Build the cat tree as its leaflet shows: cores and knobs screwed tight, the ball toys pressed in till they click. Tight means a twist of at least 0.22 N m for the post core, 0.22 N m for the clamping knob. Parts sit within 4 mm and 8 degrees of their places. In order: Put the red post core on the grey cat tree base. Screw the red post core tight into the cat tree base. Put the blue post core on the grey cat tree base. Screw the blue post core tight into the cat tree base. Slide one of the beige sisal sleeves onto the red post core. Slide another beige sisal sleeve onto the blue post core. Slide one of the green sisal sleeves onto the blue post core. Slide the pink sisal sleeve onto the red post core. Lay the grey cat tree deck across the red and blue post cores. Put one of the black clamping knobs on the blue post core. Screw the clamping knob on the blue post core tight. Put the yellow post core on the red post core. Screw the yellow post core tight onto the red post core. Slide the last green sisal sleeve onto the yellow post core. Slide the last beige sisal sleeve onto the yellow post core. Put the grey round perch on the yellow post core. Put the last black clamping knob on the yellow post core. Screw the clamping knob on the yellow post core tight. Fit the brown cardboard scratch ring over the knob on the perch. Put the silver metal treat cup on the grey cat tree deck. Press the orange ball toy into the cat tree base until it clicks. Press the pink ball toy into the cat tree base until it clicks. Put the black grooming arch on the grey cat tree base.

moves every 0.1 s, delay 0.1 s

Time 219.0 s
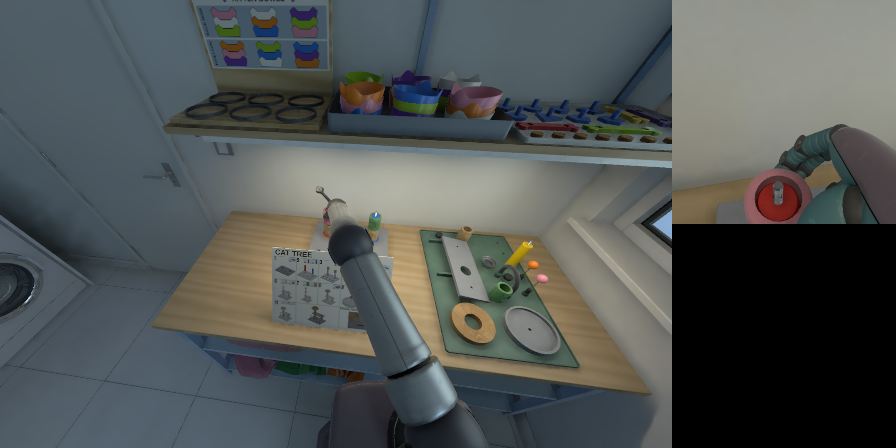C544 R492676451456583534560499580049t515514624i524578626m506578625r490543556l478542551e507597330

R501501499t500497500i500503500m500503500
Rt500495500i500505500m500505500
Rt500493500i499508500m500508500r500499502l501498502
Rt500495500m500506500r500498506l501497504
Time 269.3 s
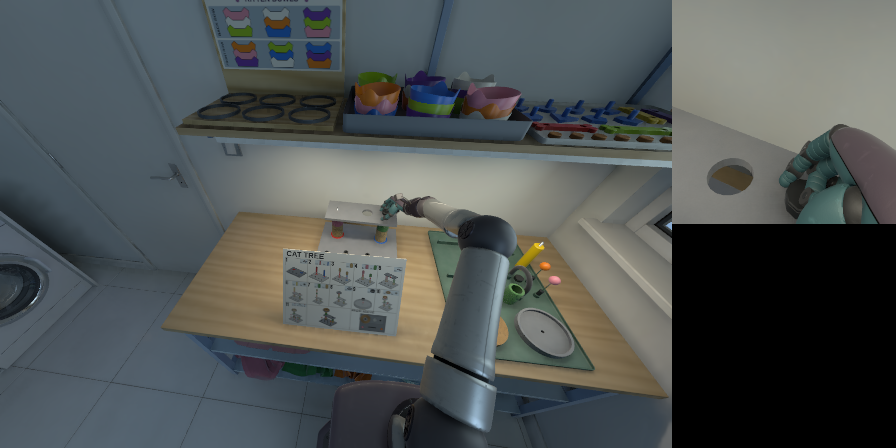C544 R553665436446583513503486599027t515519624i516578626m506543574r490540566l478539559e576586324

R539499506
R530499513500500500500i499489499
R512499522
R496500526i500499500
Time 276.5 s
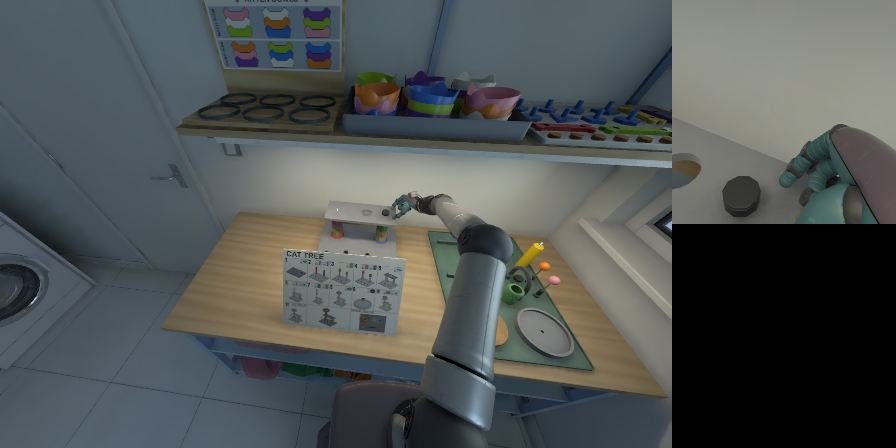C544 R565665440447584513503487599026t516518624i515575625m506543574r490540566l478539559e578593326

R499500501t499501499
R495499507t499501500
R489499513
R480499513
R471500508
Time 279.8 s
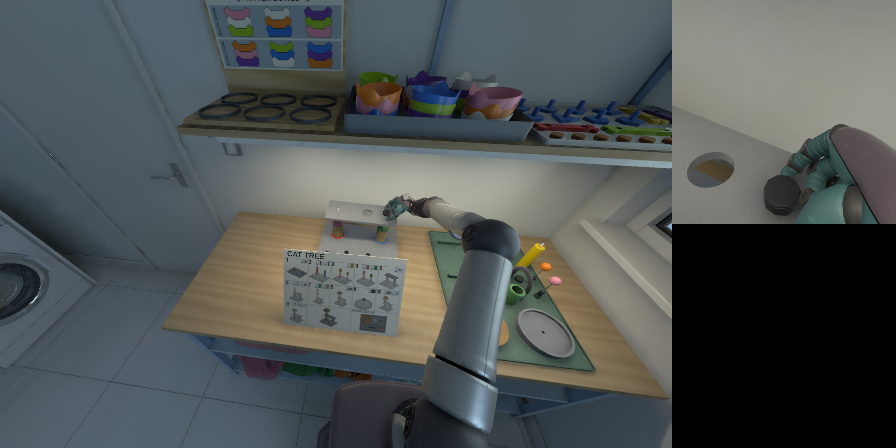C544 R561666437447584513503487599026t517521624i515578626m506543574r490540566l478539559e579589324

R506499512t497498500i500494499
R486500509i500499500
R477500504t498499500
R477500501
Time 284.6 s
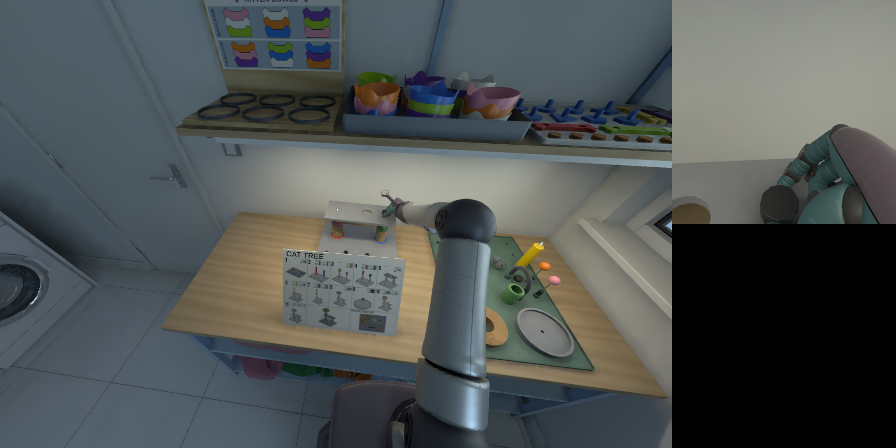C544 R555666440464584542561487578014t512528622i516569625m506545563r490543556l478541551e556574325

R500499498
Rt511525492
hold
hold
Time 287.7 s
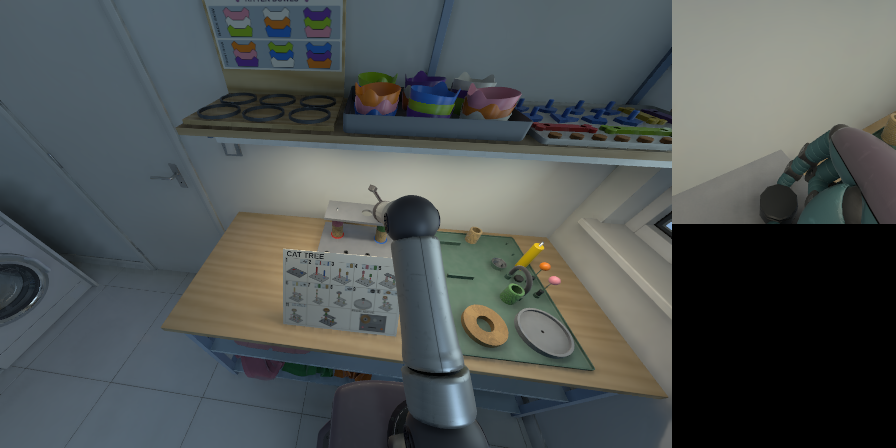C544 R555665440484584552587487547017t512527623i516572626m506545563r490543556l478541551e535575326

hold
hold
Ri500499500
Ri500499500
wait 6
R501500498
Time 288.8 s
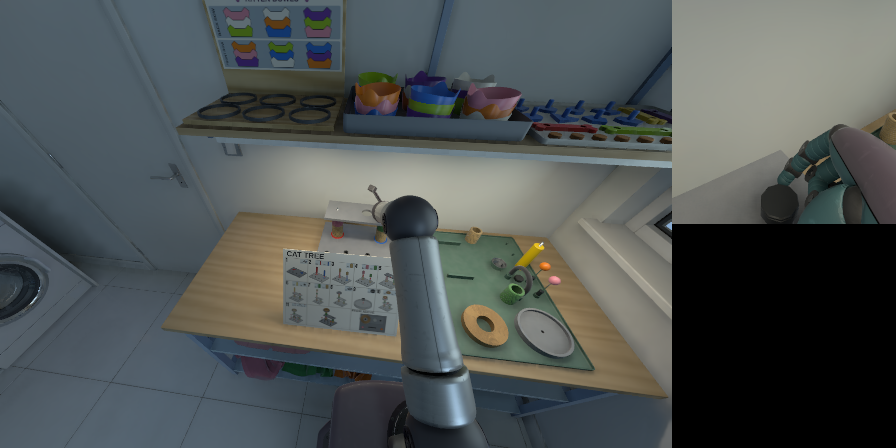C544 R555666440485583553588487546022t514523623i517574626m506545563r490543556l478541551e534575326

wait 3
R501493499
R501486499t499499500
R501481499
R501480498t500497501i499501500m500499504r500499504l500498502
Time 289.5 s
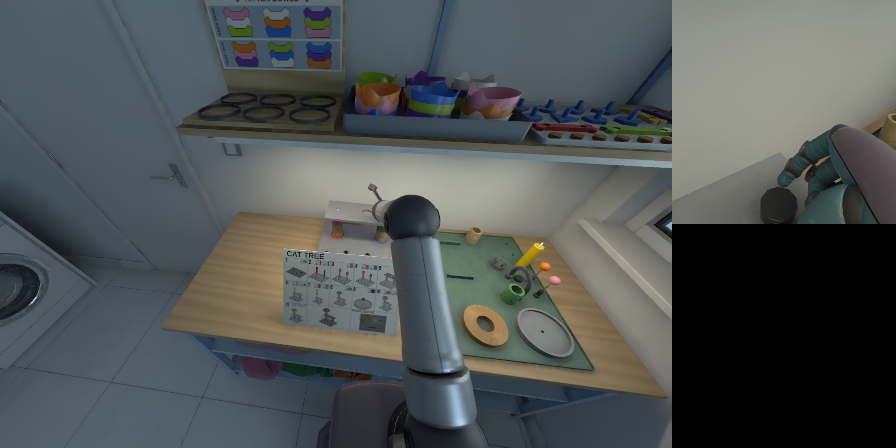C544 R555663439485583553588487546023t513522623i517574626m506545563r490543556l478541551e535573325

R501485498t501497502m500498507l500498505
Rm500498508r500497504l501498505
R501496499t501499501i499500500m500500506r500499505l501500502
Rt501499500m500500504r500499505l501500502
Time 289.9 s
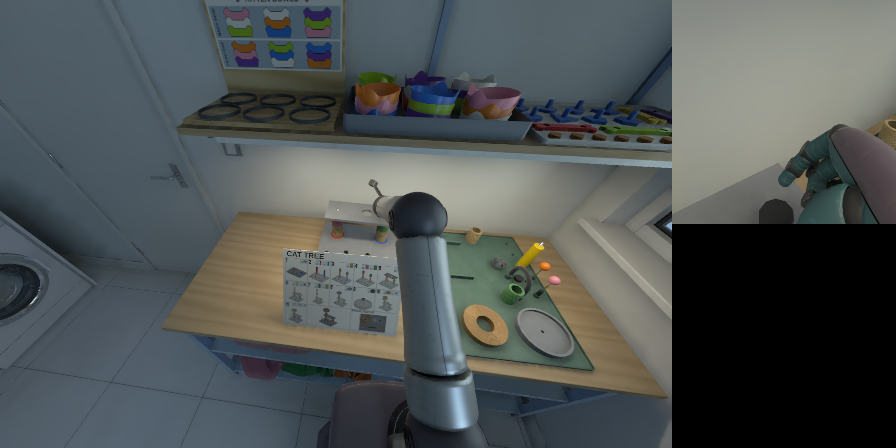C544 R555659439485583553588487546025t514519624i516575626m506543572r490540562l479539556e537571324

Rr500500504
Rl500499502
Rl500500501
Rt500497501i501505501m500500505l500500501
Rt500488501i501514501m499505522
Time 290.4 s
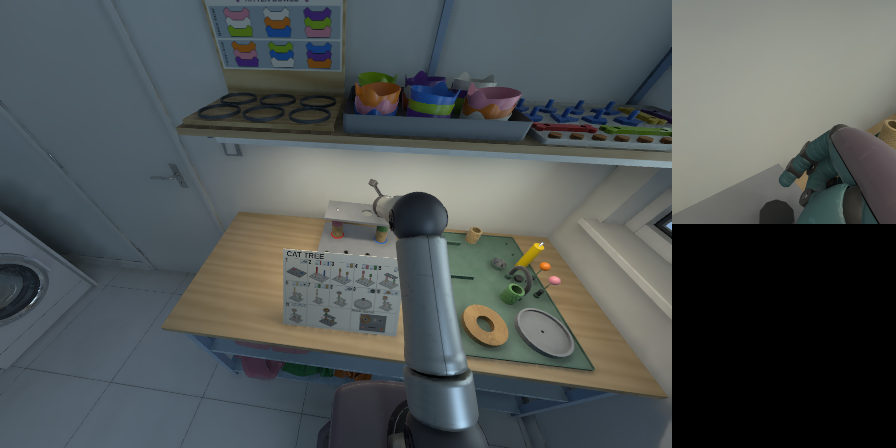C544 R555659439485583553588487546027t515518625i515576626m506543575r490540566l479539558e537571324

Rt500477500i504524500m498527543
Rt501476498i506523498m500552544l500500501
Rt501481498i506514498m501552527
Ri505506498m502537507
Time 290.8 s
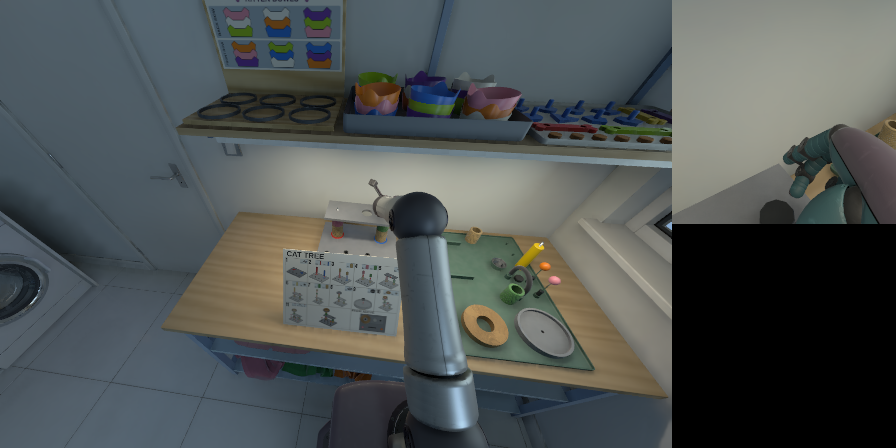C544 R555659439485583553588487546089t515492624i521602625m505589625r490540566l478539559e537571324

Rt500496499m501517500
hold
Rm500503500
hold
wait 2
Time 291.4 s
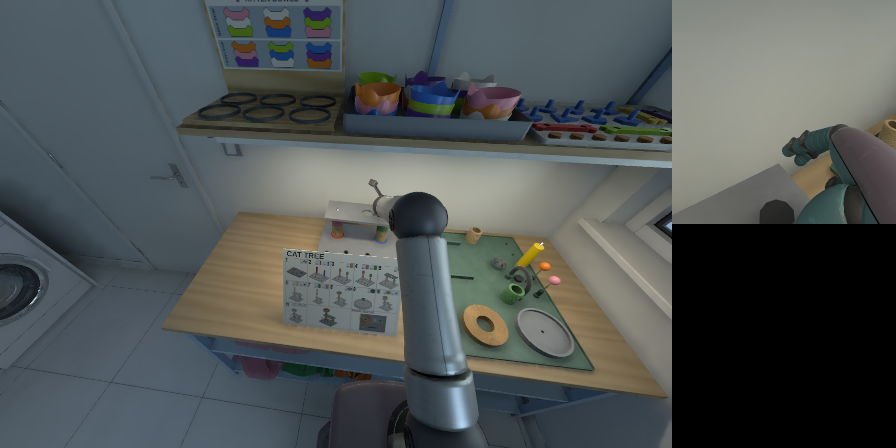C544 R555659439485583553588487546096t515488623i524605624m506606625r490540566l478539559e537571324

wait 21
R501488498t500508501i500494501m500495500
R504477497500499499500t500517501i500484501m500488500
R517463493498497498500i500485501m500488500
R532459488496494496500t500513500i500488500m500488500
R552470482493491493500i500489500m500488500e540479481
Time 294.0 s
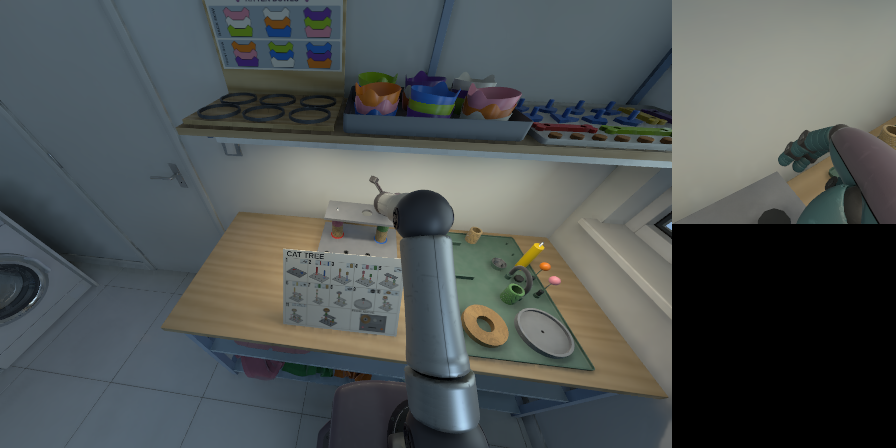C544 R557652439485584552587486548074t515504624i524590625m506594625r490540566l478539559e542566320

R565488477491489491500t500508500i500495500m500488500
R574505474490487490500i500495500m500495500
R577514473490486489500t500501500i500499500
R579516472490486489500t500507500i500495500m500497499
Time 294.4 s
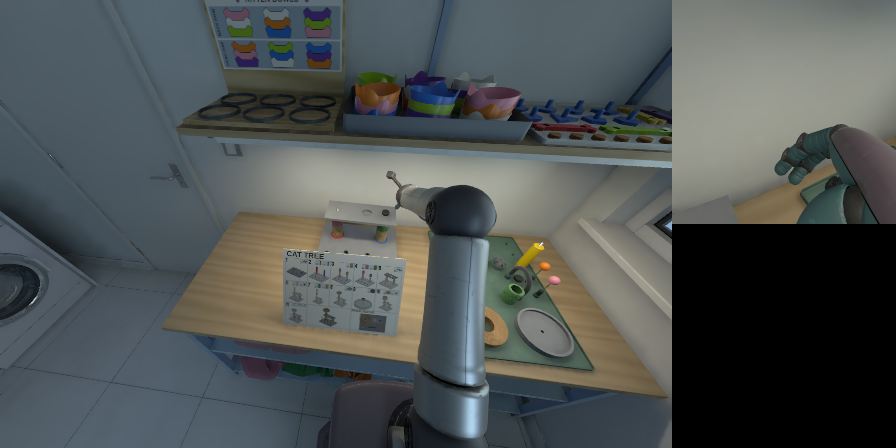C544 R577649432487590542579483559056t515512624i524582625m506583625r490540566l478539559e556563316

R578517472490486489500t500501500i500499500m500497500
R578518472490486489500t500508500i500496500m500496500r500500499
R578519472490486489500t500498500i500501500m500499500r500500501e570522479
R578518472489486489500e570527476
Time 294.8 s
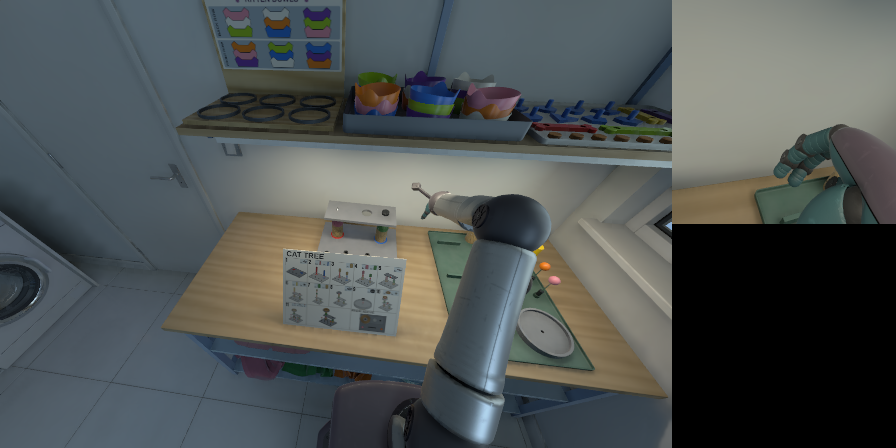C544 R601655423493595530567482572048t516517624i524579625m506580625r490540565l478539559e577566310

R578518472489486489500m500501500r500500501e567532474
R575517473490486489500
R570516475491487490500
R557513479493489492500
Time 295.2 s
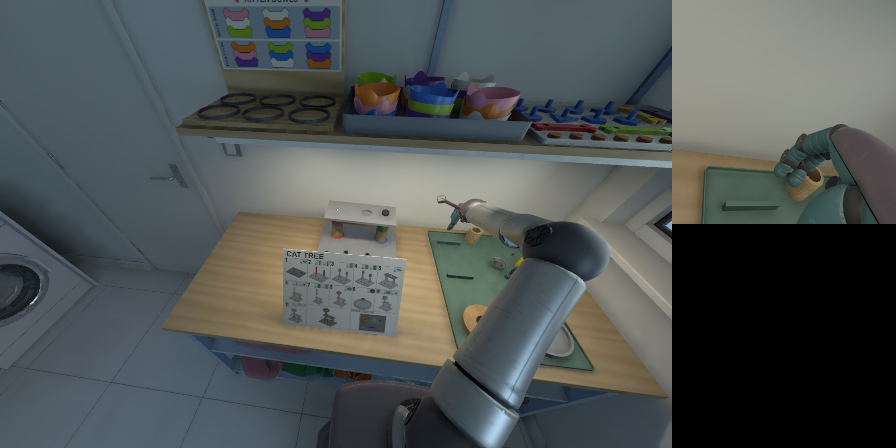C544 R625661415501598518554484583052t515513624i524580625m506580625r490540566l478539559e596577302

R542510484495492494500
R525506489497495496500
hold
hold
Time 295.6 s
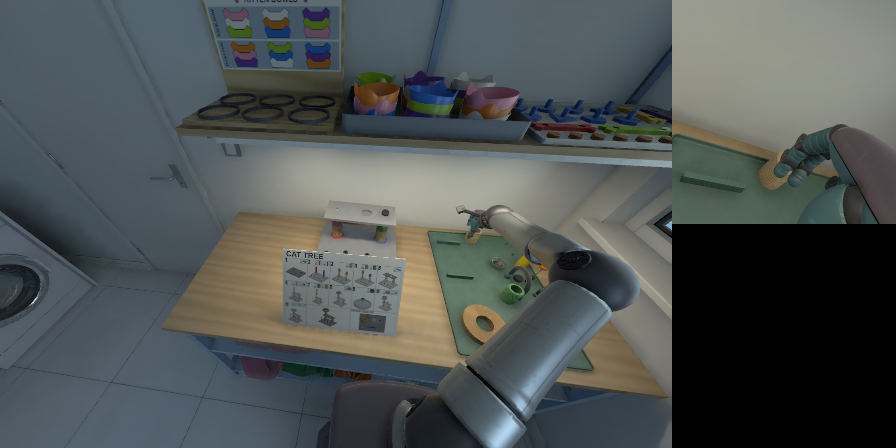C544 R638664410505599513546486588052t515513624i524580625m506580625r490540566l478539559e604583298

hold
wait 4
R497498500
hold
hold
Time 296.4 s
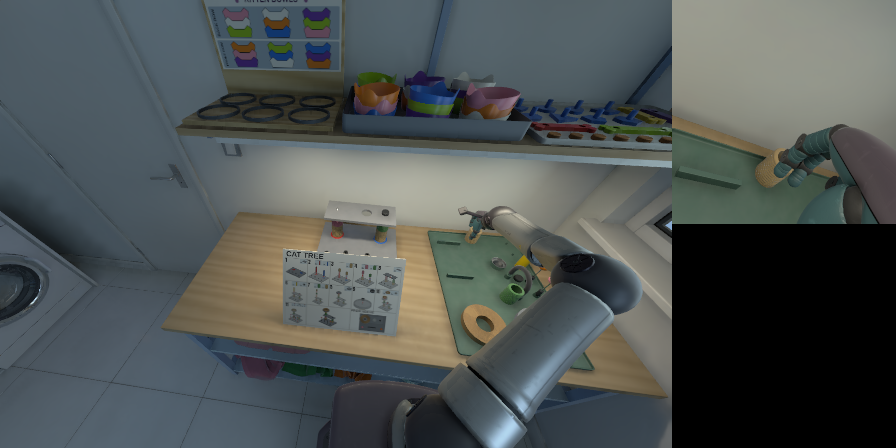C544 R639665409506599513545486588052t515513624i524580625m506580625r490540566l478539559e604583298

hold
hold
B500499500
B500492500
B500481500
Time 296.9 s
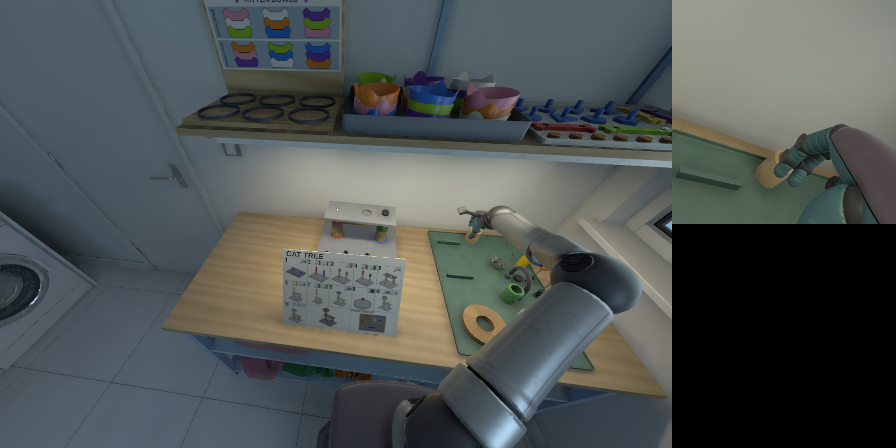C544 R638664410506599513545486588052t515513624i524580625m506580625r490540566l478539559e604583298

R501500499 B499468501
R503500499500500500500 B499456501
B499447501
B499440500
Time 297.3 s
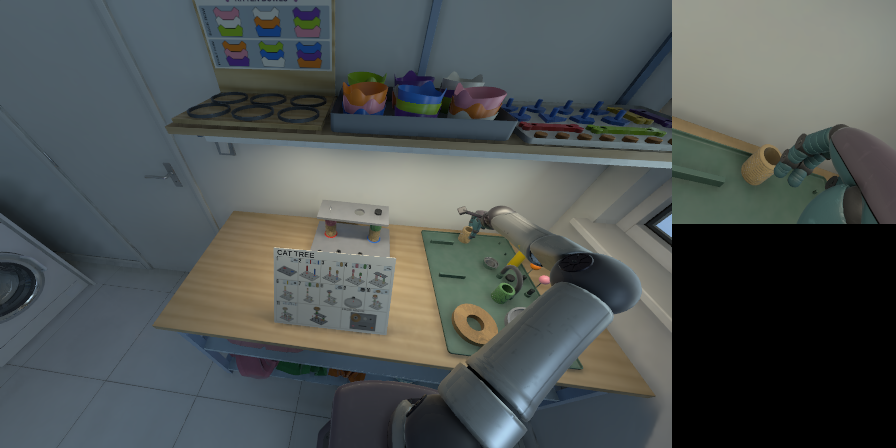C544 R639664410506599513545486588052t515513624i524580625m506580625r490540566l478539559e608583298

R500500499 B499435500
B499433501
B499433501
B499436501
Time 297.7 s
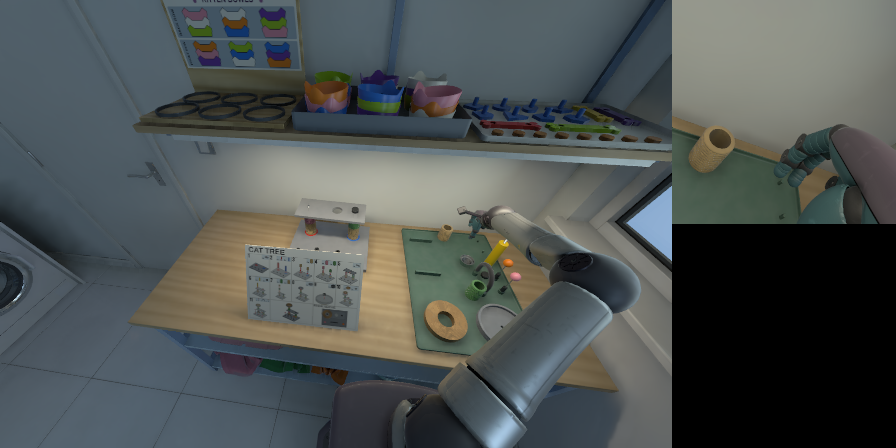C544 R638664410506599513545486588052t515513624i524580625m506580625r490540566l478539559e604583298

B499441500
B499448500
B499457500
B500467501
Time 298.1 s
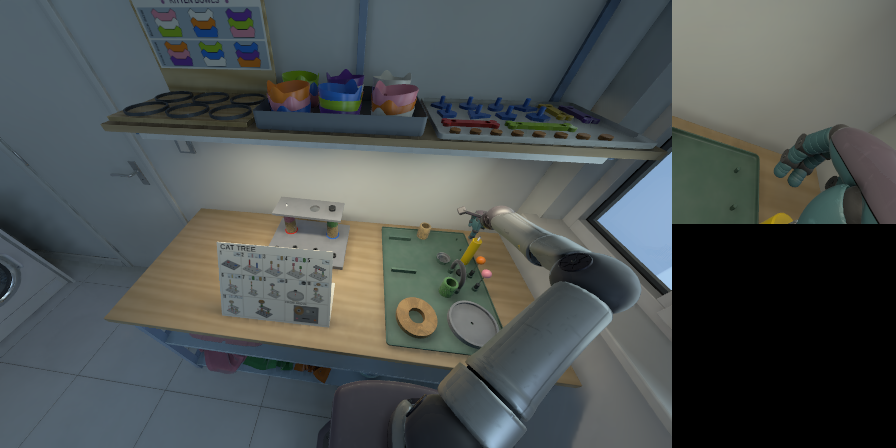C544 R638665410506599513545486588052t515513624i524580625m506580625r490540566l478539559e605583298

B500479501
hold
hold
hold
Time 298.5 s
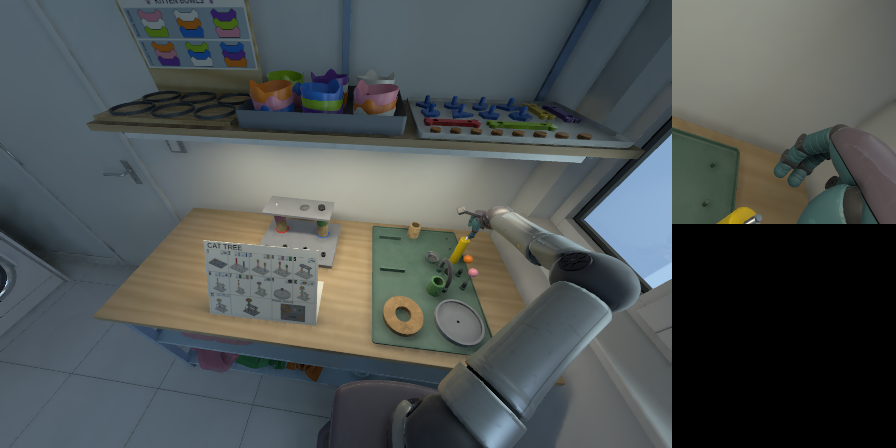C544 R637665410506599513545486588052t515513624i524580625m506580625r490540566l478539559e602583298

R498508498 B500499500
R499519498500501500500
R499530498
R498537499
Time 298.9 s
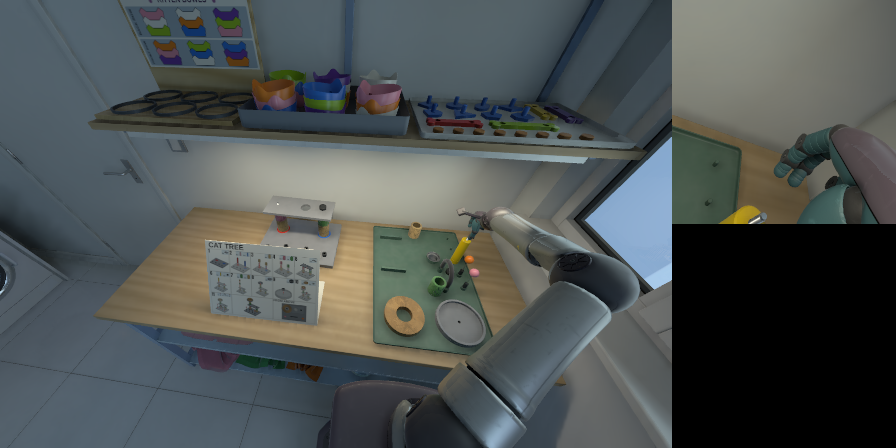C544 R638668409506599513546486588052t515513624i524580625m506580625r490540566l478539559e604584299

R497539499
R498537499
R499530498
R499522499
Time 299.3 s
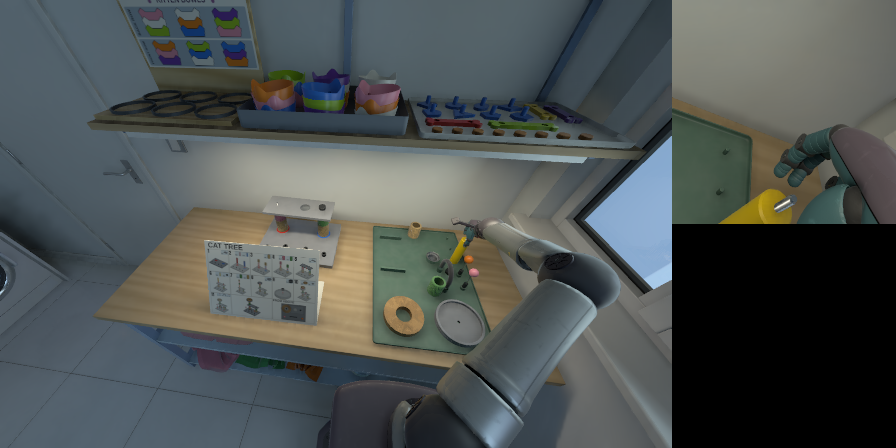C544 R638680409506599512546486588052t515513624i524580625m506580625r490540566l478539559e604589303

R499513499
hold
hold
Rt500506500i500494500m500494500
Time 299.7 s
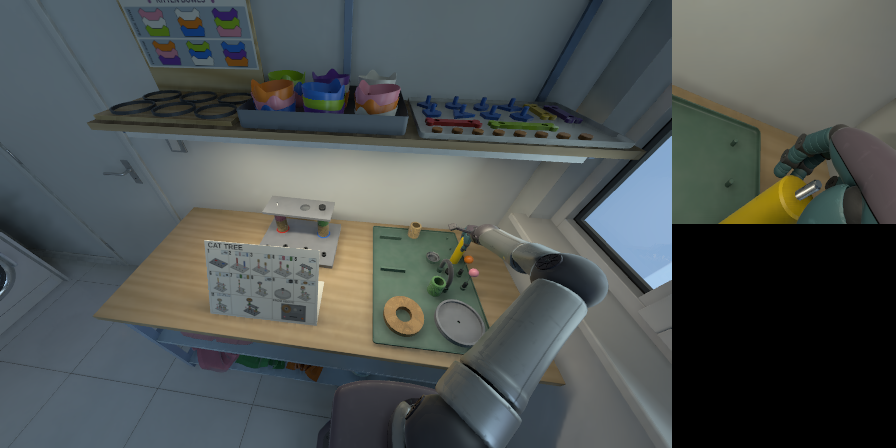C544 R638684409506599513546486588052t515513624i524580625m506580625r490540566l478539559e604591304

Rt500512500i500488500m500488500
Rt500512500i500488500m500488500
Rt500510500i500495500m500495500
Rt500498500
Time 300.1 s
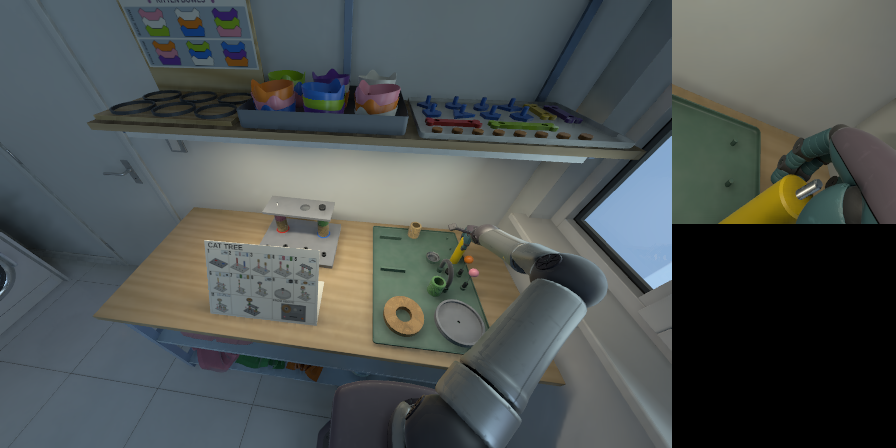C544 R638684409506599513546486588032t515523624i524569626m506570625r490540566l478539559e604591304

Rt500510498i499494499m500494498r500500498l501500499
Rt502523493i498487496m500488495r500500497l501500497
Rt503532488i498484495m500484494r500500497
Rr500500497l501501497
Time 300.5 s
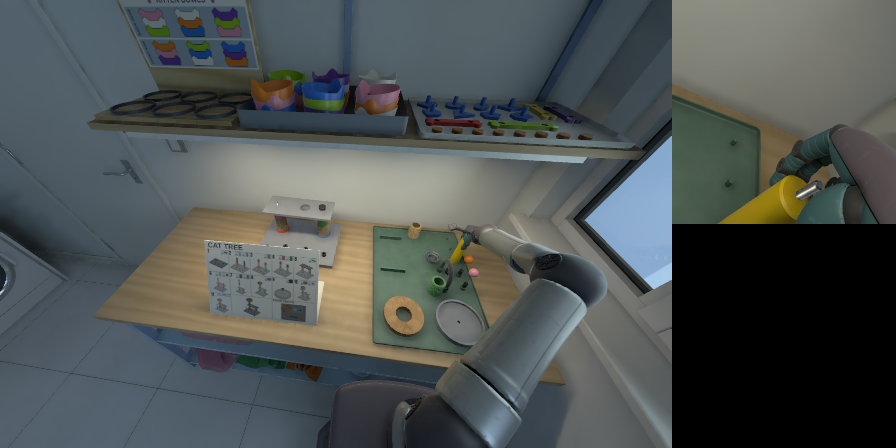C544 R638684409506599512546486588028t515525624i524567625m507569625r490540563l479539557e604591304

Rt503532488i498483495m499483494r500500497
Rr500500497l501501498
Rr500500497l500500498
Rt503530489i498484495m500484494l500500498
Rt503528491i498486496m500485495r500501497l500500498
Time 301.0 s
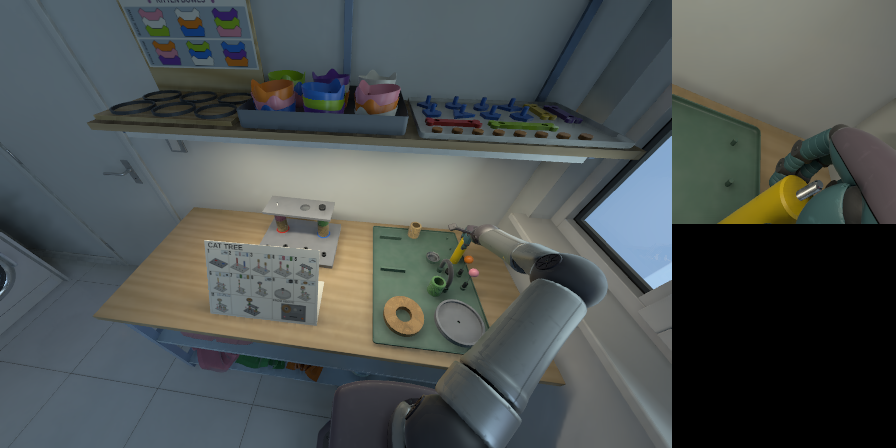C544 R638684409506599512546486588028t515525624i524567625m506568625r490540560l479540553e604591304

Rt502526491m500486495l500501498
R499497499t502524492i498488496m499487495
R499490499t502523493i498488497m499488496r500501499
R499479499t502522494i498489497m500488496l500501499e499490495
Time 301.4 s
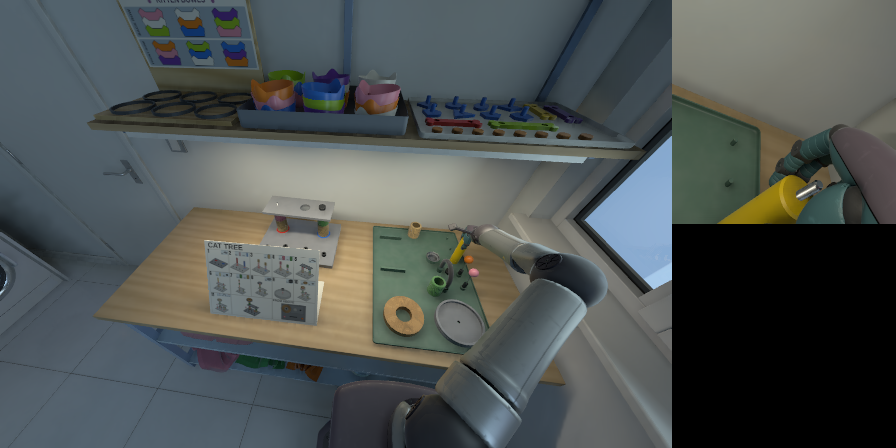C544 R638684409506599512546486588028t515525624i524567625m506568625r490541557l478541552e604591304

R499462499t502523493r499501499e499482490
R499447499r499501499e499477486
R499434499t502523493
R499427499t502524492i498488496r500501499
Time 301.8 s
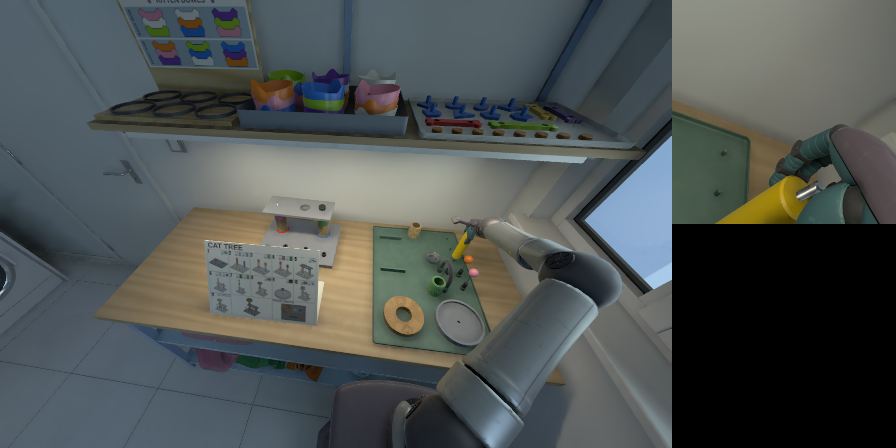C544 R638670409507599513546486588029t515524624i524567625m506568625r490542556l478542551e603584300

R499427499t502525492i498487496m499487495
R498432499t502526492
R498445499t503527491
R498459499m500486495
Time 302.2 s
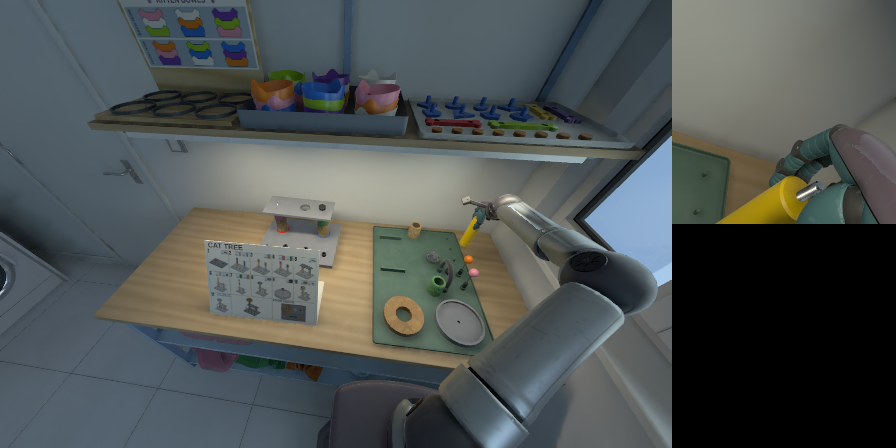C544 R638651409507599513546486588028t515524624i524567625m506568625r490543556l478542551e603579296

R499475499
hold
hold
R499497499
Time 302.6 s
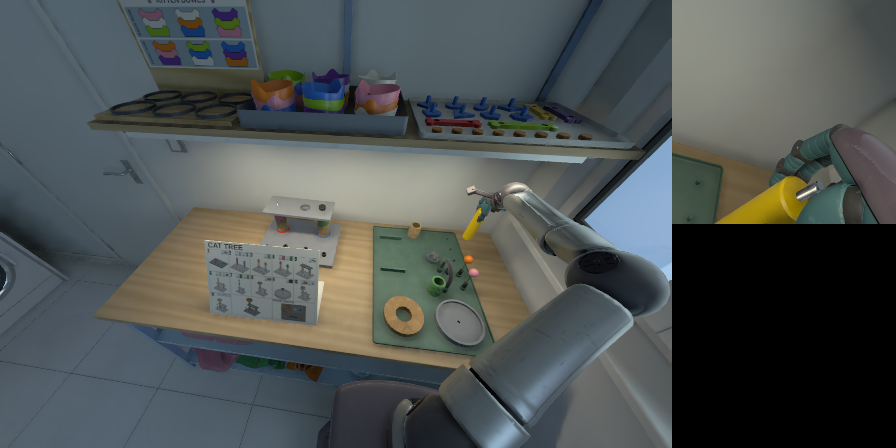C544 R638643409506599513546486588028t516524624i524567625m506568625r490543556l478542551e602576293

hold
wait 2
B500504500
B500511500
B500519500
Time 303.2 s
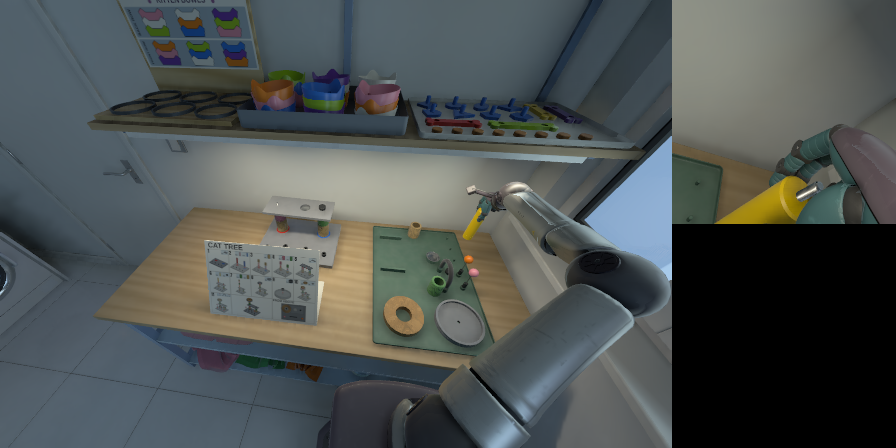C544 R637643409506599513546486588028t516524624i524567625m506568625r490543556l478542551e601576294

B501527500
B501535500
Rt502526491m500487495 B501542499
B501549499
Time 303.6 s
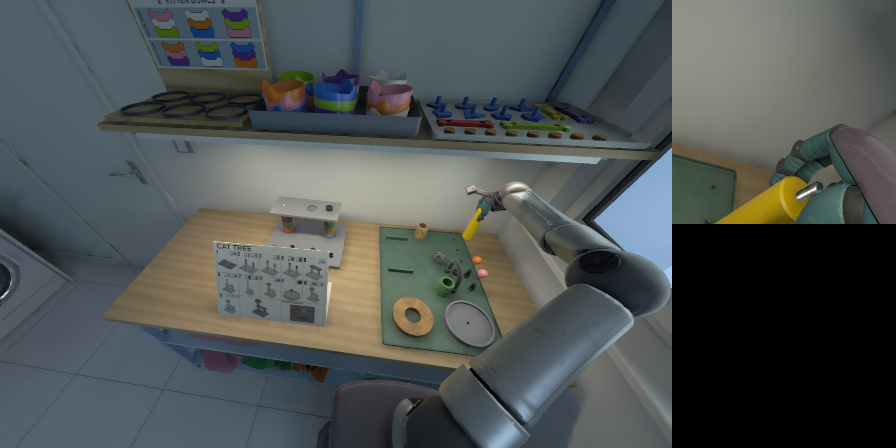C544 R637643410506599513546486588028t516524624i524567625m506568625r490543556l478542551e599576294

B501554500
B501559500
B501564500
B501568499
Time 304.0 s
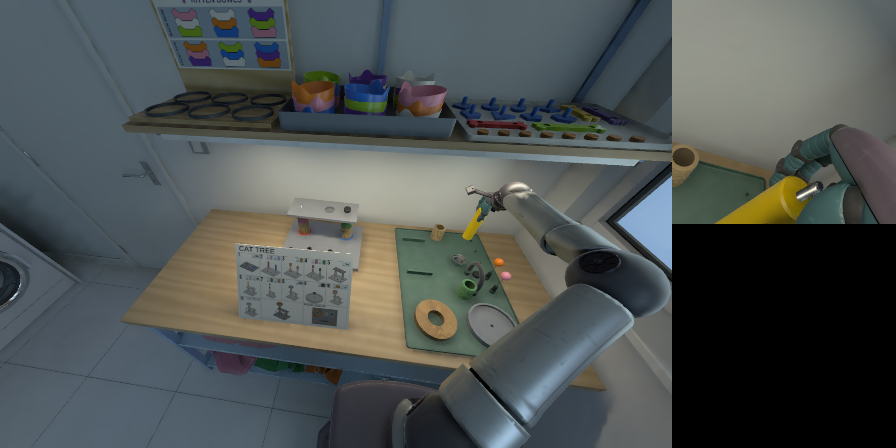C544 R637643410506599513546486588028t516524624i524567625m506568625r490543556l478542551e599576294

Rt502527491 B501571499
B501572499
B501574499
B501574500
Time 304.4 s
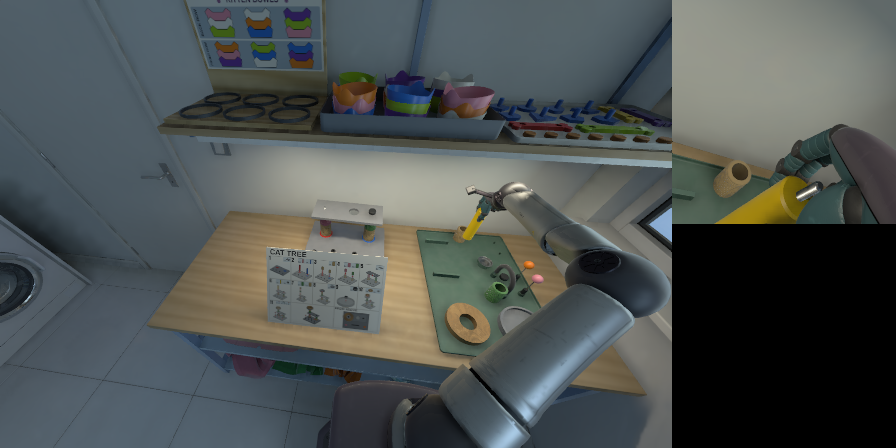C544 R638643409506599513546486588028t516524624i524567625m506568625r490543556l478542551e599576294

B501574500
B501572500
B501570499
B501566499
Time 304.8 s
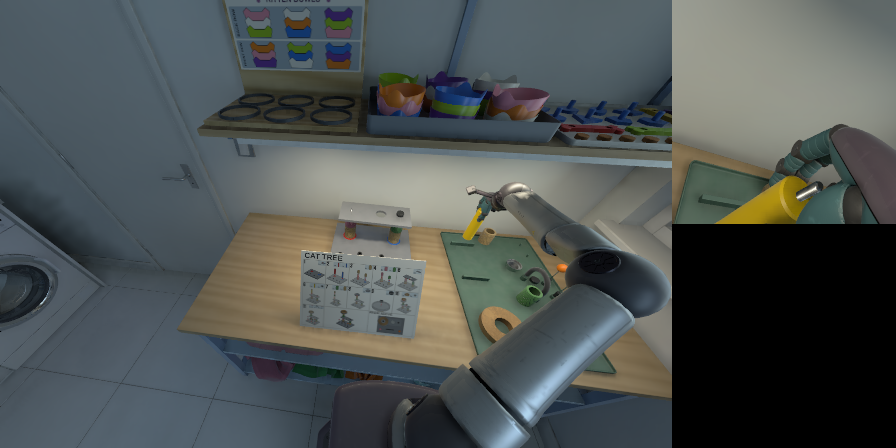C544 R638643409506599513546486588028t516524624i524567625m506568625r490543556l478542551e599576294

B501562499
B501557500
B501552500
B501546500
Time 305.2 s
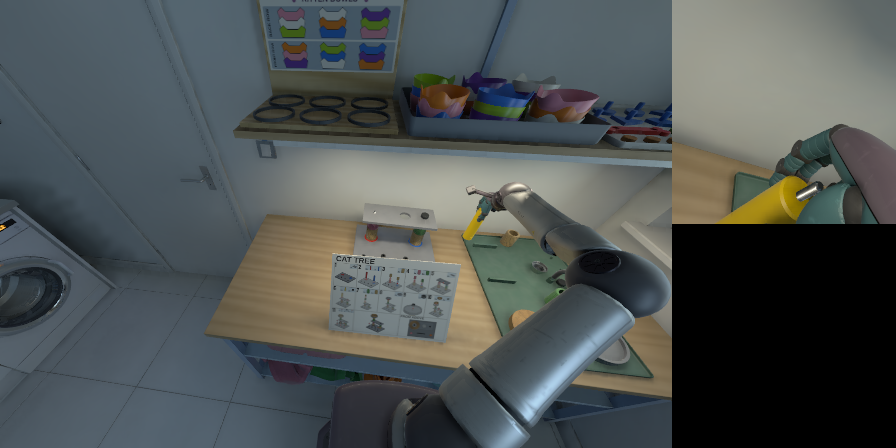C544 R638643409507599513546486588028t516524624i524567625m506568625r490543556l478542551e600576294

B501539499
B501532499
B500525500
B500517500
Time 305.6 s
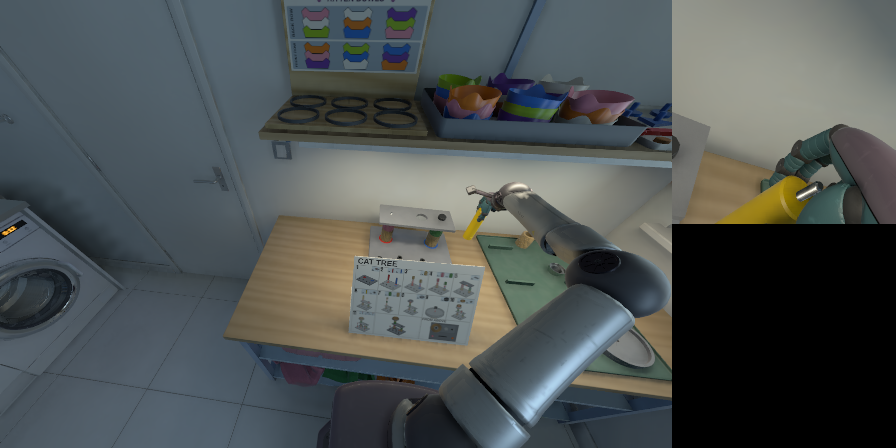C544 R638643409507599513546486588028t516524624i524567625m506568625r490543556l478542551e602576293

B500508500
hold
hold
hold
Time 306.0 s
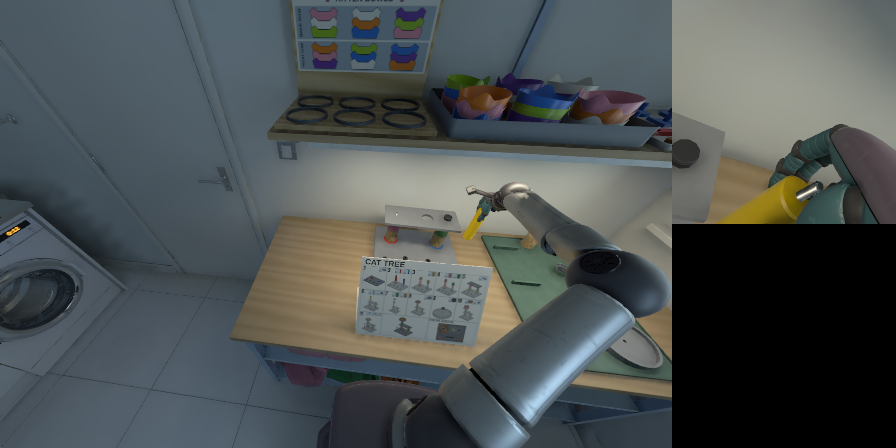C544 R638643409507599513546486588028t516524624i524567625m506568625r490543556l478542551e603576293

hold
hold
hold
hold
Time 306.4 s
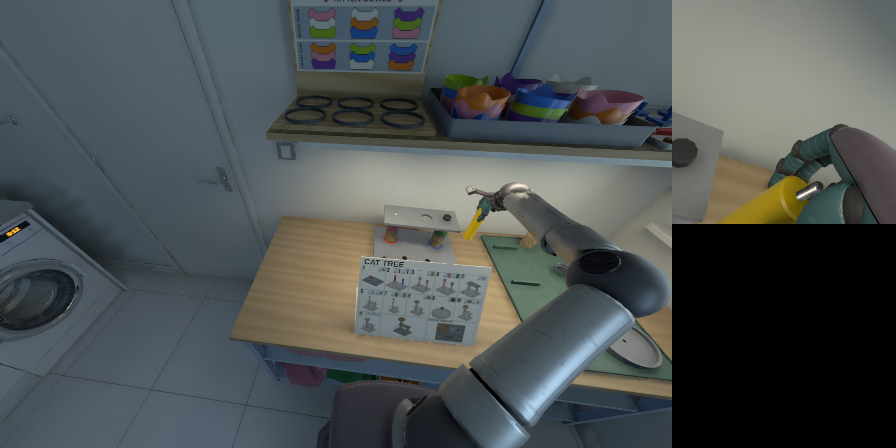C544 R638643409506599513546486588028t516524624i524567625m506568625r490543556l478542551e602576293

hold
Re507508498
Re513515495
Re518521493
Re519524493
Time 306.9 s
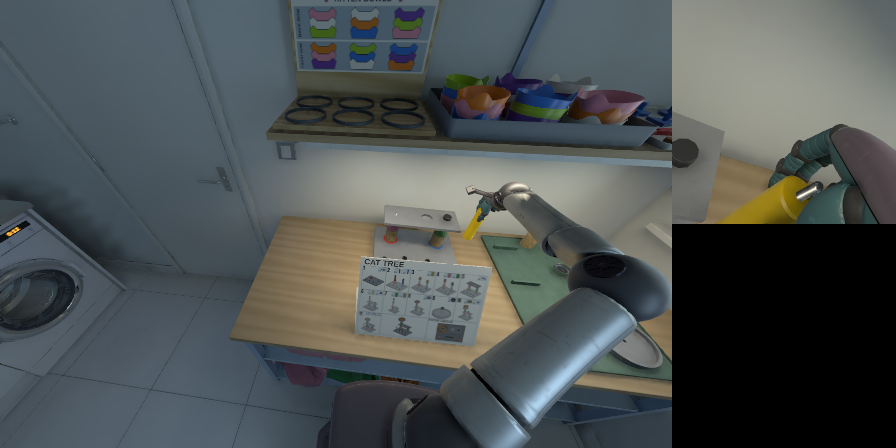C544 R637643409506599512546486588028t516524624i524567625m506568625r490543556l478542551e605579292

Re519527493
Re518528494
Re514524496
hold
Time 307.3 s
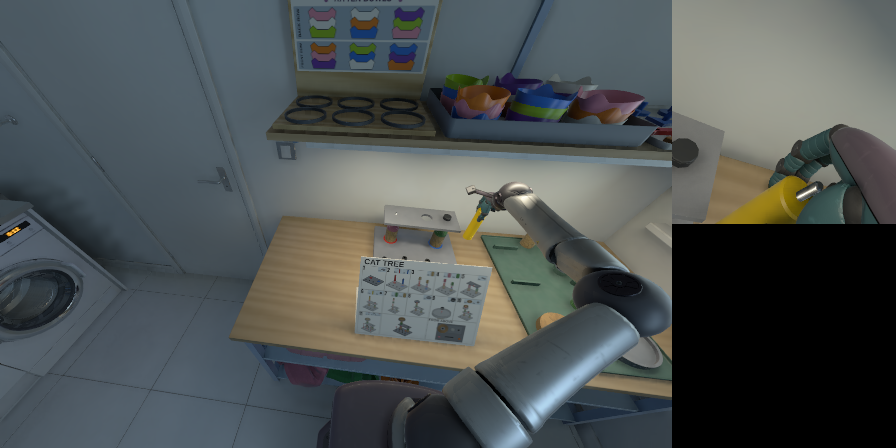C544 R637643409506599512546486588028t516524624i524567625m506568625r490543556l478542551e611587290

hold
hold
hold
hold
R498488499
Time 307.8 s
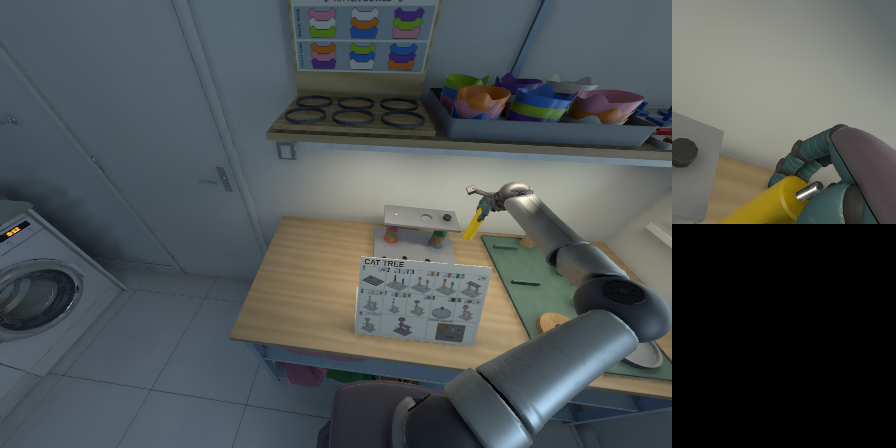C544 R638643409506599513546486588028t516524624i524567625m506568625r490543556l478542551e612589289

R495477498
R484464495500499500500
R469461490500498500500
R450475485500497500500
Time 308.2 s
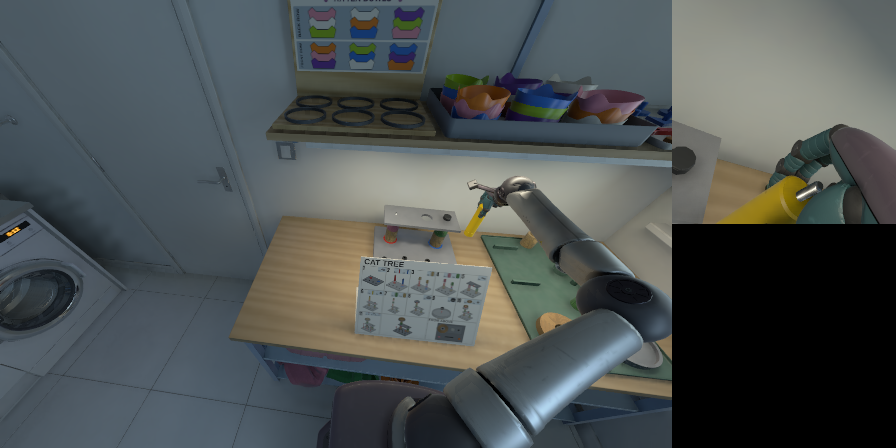C544 R634635409506599513545486588028t516524624i524567625m506568625r490543556l478542551e610584288

R436494480500496500500
R427512478500495500500
R424521477500495500500
R424525476500495500500
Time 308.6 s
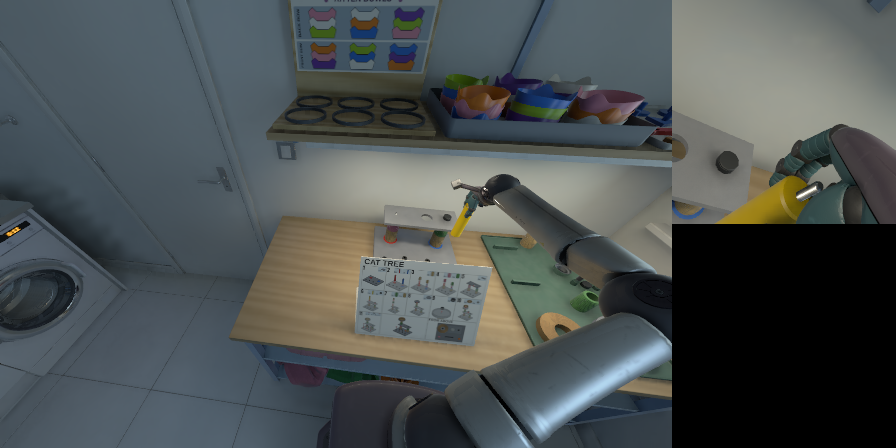C544 R617634404506599513542485590028t516524624i524567625m506568625r490543556l478542551e609577283

R423526476499495500500
R423526476499495500500e486482501
R424526477499495501500
R427525478500495501500
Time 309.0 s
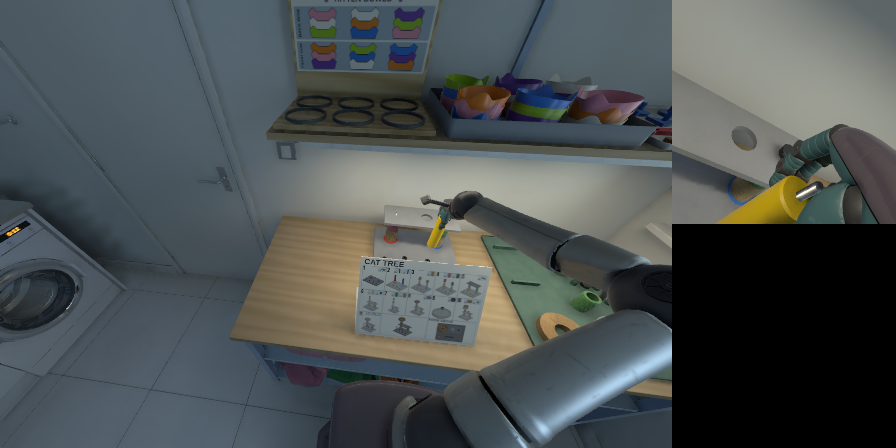C544 R590644396506599513536486592028t516524624i524567625m506568625r490543556l478542551e603568282

R433523479500495501500
R445519482500496500500
R459514486
R475508491
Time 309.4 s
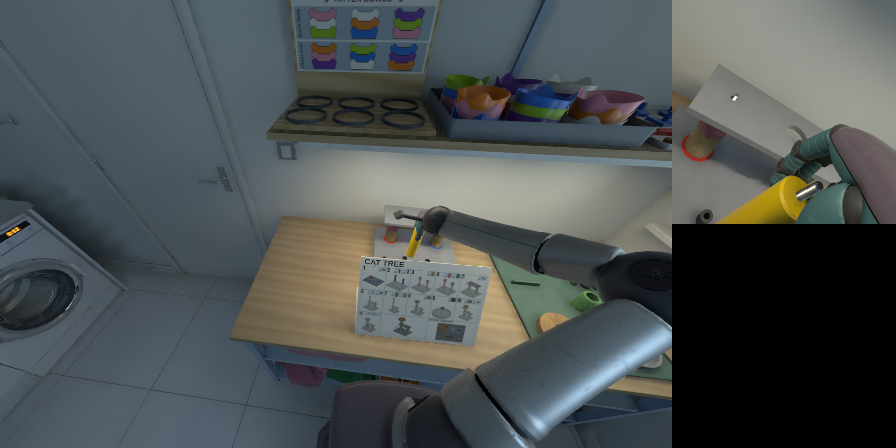C544 R573650391505599513532486594028t516524624i524567625m506568625r490543556l478542551e600566284

R487503495500499500500
hold
hold
hold
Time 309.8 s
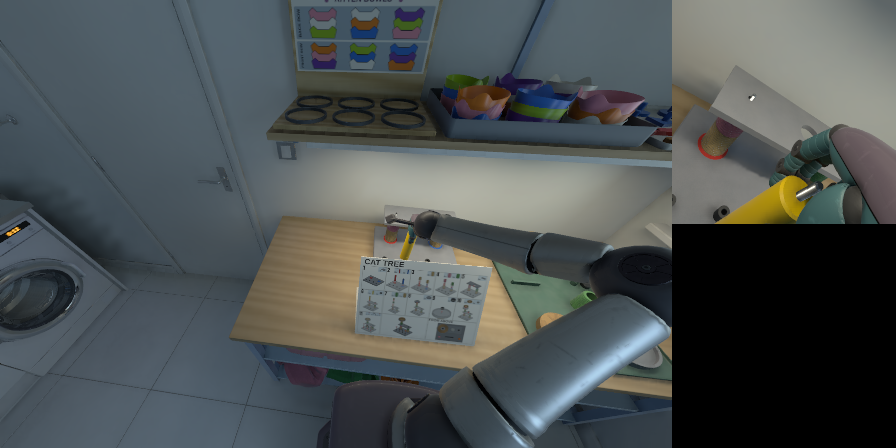C544 R568652390505599513531486594028t516524624i524567625m506568625r490543556l478542551e598565286

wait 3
R501499499
hold
R501500499
hold
hold
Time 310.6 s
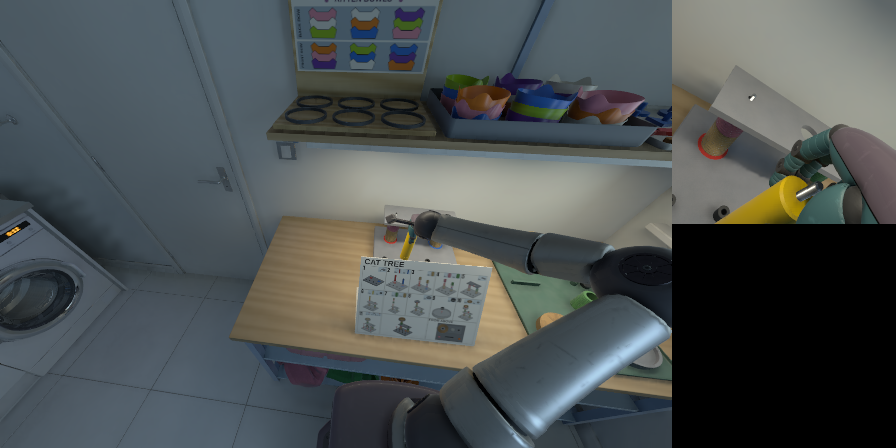C544 R569652390505599513531486594028t516524624i524567625m506568625r490543556l478542551e598565286

R500499499
hold
Re504505500
Re513514500
Re521525500
Rm499486494e527534500
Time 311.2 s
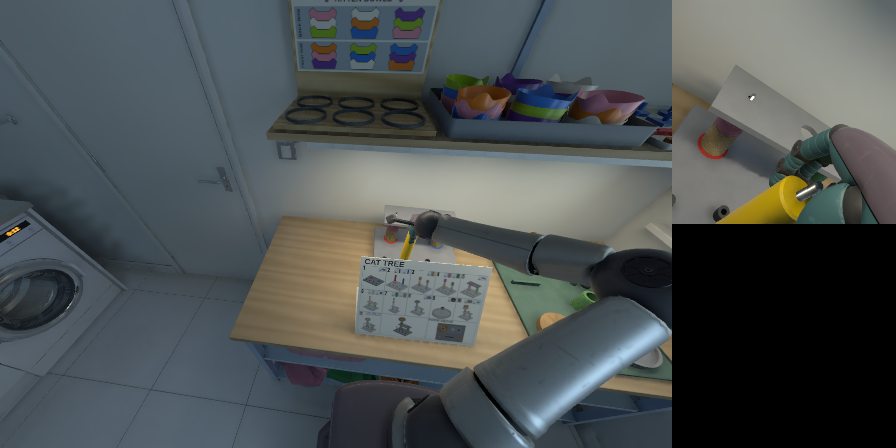C544 R569652390505599513531486594028t516524624i524567625m506568625r490543556l478542551e601568286

Re528539501
Re528543501
Re523538501
Rt502528491
